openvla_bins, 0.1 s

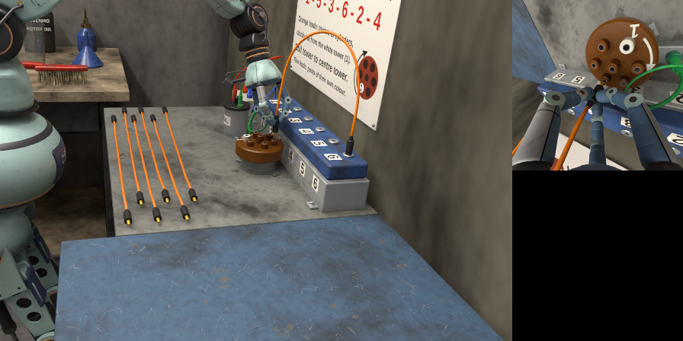R 43 -126 1266, 24 97 6, 33 -14 93, 8, tips 0 -15 146, 5 3 142, -13 7 146. Base. Camera 552, 8 -90 -42

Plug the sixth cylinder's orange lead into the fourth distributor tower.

128 130 129 128 128 128 0 128 128 128 128 128 128 128 128 128 128 128 128
